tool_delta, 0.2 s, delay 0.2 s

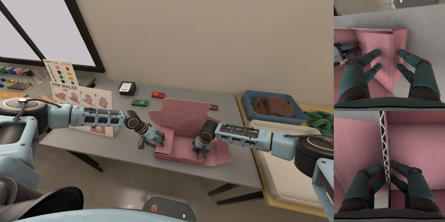R 191 666 283, 0 100 1, -99 0 17, 0, tips 18 -7 129, 19 5 130, -19 6 129, -19 -6 130. L -45 599 295, 50 86 -7, -85 50 16, 35, tips 18 25 131, 19 -26 131, -19 -26 131, -19 25 131. Base. Camera 1484, 0 75 66, 100 0 0

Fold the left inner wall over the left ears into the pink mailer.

R501499507500501500500t500525483i500463468m500463469r500538468 L501506518463485505498t500500500i500501501m500501500r500499500 B500500500
